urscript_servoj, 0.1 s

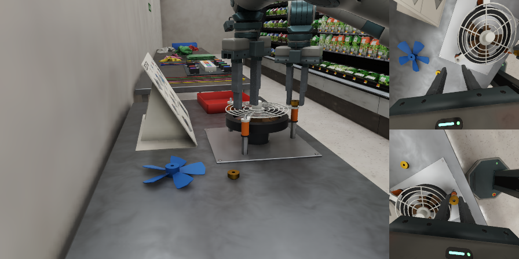R joints 118 24 -105 122 -70 74 16, 457 -57 949, 0 0 -100, -97 25 0, 27. L joints 115 31 -104 102 -69 85 29, 584 135 986, 0 0 -100, -62 -79 0, 48. Torso joints 592. Camera 469 959 1189, 29 -90 -32, -96 -29 -3
servoj([2.0604, 0.4190, -1.8400, 2.1298, -1.2158, 1.2969, 0.2782]) # right
rq_move(201) # right
servoj([2.0150, 0.5406, -1.8214, 1.7786, -1.2074, 1.4843, 0.5071]) # left
rq_move(159) # left
set_torso([0.592])

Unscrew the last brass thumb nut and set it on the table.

servoj([1.9896, 0.4336, -1.7552, 2.1320, -1.2491, 1.3753, -0.3809]) # right
rq_move(255) # right
servoj([2.0154, 0.5411, -1.8215, 1.7809, -1.2076, 1.4839, 0.5088]) # left
